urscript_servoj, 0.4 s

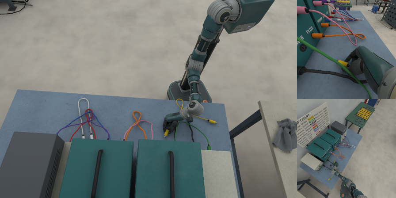R joints 12 14 22 82 -37 -77 117, 474 -543 14, 46 -34 -82, -60 -80 -1, 3, tips 16 33 124, 16 60 126, 6 44 69, -10 40 61, -21 40 56. Torso joints 784. Base. Camera 788 -855 1108, -44 22 -87, 31 95 8
servoj([0.2008, 0.2356, 0.3907, 1.4258, -0.6436, -1.3459, 2.0477])
rq_move(246)
set_thumb([0.016, 0.033, 0.124])
set_index([0.016, 0.060, 0.126])
set_middle([0.006, 0.044, 0.069])
set_ring([-0.010, 0.040, 0.061])
set_little([-0.021, 0.040, 0.056])
set_torso([0.784])
set_base([0.000, 0.000, 0.0000])

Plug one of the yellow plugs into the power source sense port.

servoj([0.2033, 0.2397, 0.3951, 1.4409, -0.6382, -1.3580, 2.0312])
rq_move(255)
set_thumb([0.017, 0.053, 0.118])
set_index([0.019, 0.041, 0.118])
set_middle([0.007, 0.044, 0.064])
set_ring([-0.010, 0.041, 0.058])
set_little([-0.021, 0.040, 0.052])
set_base([0.000, 0.000, 0.0006])
